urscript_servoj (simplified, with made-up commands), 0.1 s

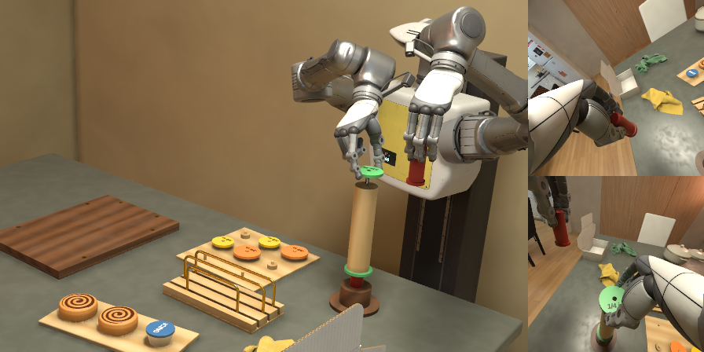R joints 112 2 -50 44 -115 76 -111, 621 344 315, -3 41 -91, 100 8 1, 34, tips 13 15 134, 16 82 135, 7 48 68, -11 47 60. L joints 99 79 -61 79 77 -95 44, 677 516 414, 0 0 -100, -90 -43 0, 21, tips 16 -32 134, 25 -69 136, 7 -69 135, -11 -63 132. Torso joints 517. Base. Camera 1722 1374 822, -59 -73 -34, -79 61 5
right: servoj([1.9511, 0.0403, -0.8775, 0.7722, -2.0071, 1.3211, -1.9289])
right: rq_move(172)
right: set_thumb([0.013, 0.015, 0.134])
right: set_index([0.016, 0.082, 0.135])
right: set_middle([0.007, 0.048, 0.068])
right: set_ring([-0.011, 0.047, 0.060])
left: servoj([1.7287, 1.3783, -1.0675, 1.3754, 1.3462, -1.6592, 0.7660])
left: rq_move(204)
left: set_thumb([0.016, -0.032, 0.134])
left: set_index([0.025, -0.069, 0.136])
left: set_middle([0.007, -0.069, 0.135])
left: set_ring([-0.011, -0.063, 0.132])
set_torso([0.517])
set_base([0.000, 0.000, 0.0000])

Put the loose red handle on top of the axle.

right: servoj([1.9500, 0.0433, -0.8773, 0.7766, -2.0064, 1.3226, -1.9267])
right: rq_move(208)
right: set_thumb([0.012, 0.030, 0.132])
right: set_index([0.017, 0.068, 0.133])
right: set_ring([-0.011, 0.046, 0.060])
left: servoj([1.7286, 1.3774, -1.0676, 1.3764, 1.3457, -1.6595, 0.7678])
left: rq_move(241)
left: set_thumb([0.016, -0.045, 0.130])
left: set_index([0.024, -0.061, 0.134])
left: set_middle([0.007, -0.064, 0.133])
set_base([0.000, 0.000, -0.0004])
